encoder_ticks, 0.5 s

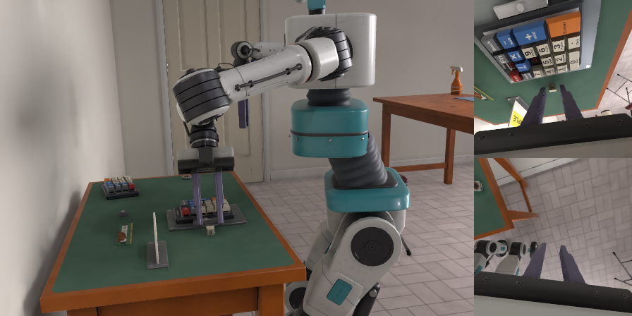R joints 101 91 -99 123 -89 92 -143, 327 -411 912, 0 0 -100, -9 -100 0, 33. L joints 75 45 -101 122 73 -110 6, 305 299 809, -14 53 -84, -96 -26 0, 33. Torso joints 335. Base. Camera 71 1297 1181, 16 -96 -22, -99 -16 -4
3197,3088,926,3448,1038,3098,416,33,2907,2562,895,3437,2875,792,2113,33,335,0,0,2048

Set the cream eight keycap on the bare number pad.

3197,3088,926,3447,1038,3098,416,33,3011,2706,862,3534,2904,947,2049,33,335,0,0,2048
